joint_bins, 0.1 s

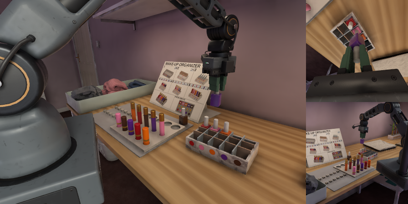R joints -7 41 77 0 62 -82, 602 65 215, 0 0 -100, 100 -2 0, 15. Torso joints 517. Base. Camera 196 -352 358, 34 88 -33, 93 -38 -5

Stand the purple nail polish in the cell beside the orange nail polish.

135 132 123 127 129 128 0 128 128 128 128
